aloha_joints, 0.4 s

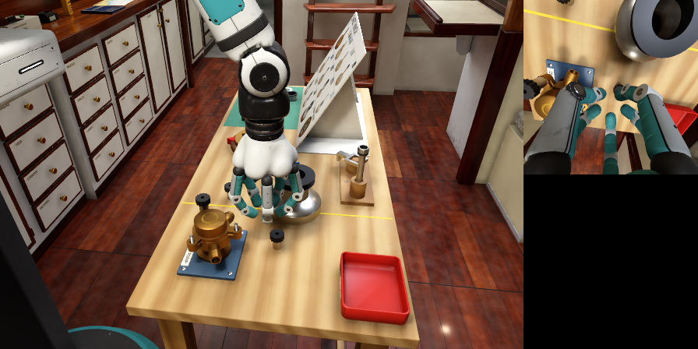R joints -15 47 104 0 28 53, 557 137 93, 0 0 -100, 79 -62 0, 33, tips 0 -25 146, 22 -7 146, 14 20 145, -14 19 145, -23 -7 145. Torso joints 864. Base. Camera 685 -391 529, -20 80 -56, 97 23 -2
[-0.268, 0.824, 1.820, 0.000, 0.495, 0.931, 0.21, 0.000, -0.025, 0.146, 0.022, -0.007, 0.146, 0.014, 0.020, 0.145, -0.014, 0.019, 0.145, -0.023, -0.007, 0.145, 0.864, 0.000, 0.000, 0.000]

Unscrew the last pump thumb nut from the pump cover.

[-0.302, 0.661, 2.036, -0.006, 0.443, 1.787, 0.23, 0.000, -0.026, 0.147, 0.025, -0.008, 0.147, 0.016, 0.021, 0.147, -0.015, 0.021, 0.147, -0.025, -0.008, 0.147, 0.864, 0.000, 0.000, 0.000]
